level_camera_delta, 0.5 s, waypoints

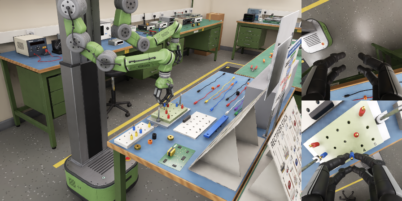R 87 604 1256, 0 100 0, -91 0 -41, 7, tips 19 -11 146, 18 13 146, -18 7 144, -18 -6 144. L 189 551 1851, 0 100 0, 84 0 55, 30, tips 18 23 146, 18 -23 147, -18 -23 147, -18 23 147. Base. Camera 1472, 1 43 90, 100 -3 0

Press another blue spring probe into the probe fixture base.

R501511501500500500493t500527485i501464478m500471481r500529481 L500500500500500500501t500500501i500500500m500500500r500500500 B500500500
